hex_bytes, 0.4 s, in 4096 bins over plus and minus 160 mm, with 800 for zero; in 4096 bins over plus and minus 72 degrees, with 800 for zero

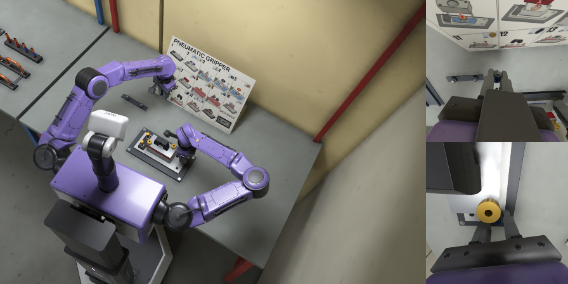R 73 1502 691, 0 100 0, 29 0 96, 29. L -31 1449 970, 0 100 0, 71 0 -70, 17. Base. Camera 1547, 12 88 45, 99 -13 0

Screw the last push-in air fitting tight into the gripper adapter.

8008018057FB800275B07800800800800800800FED800800800
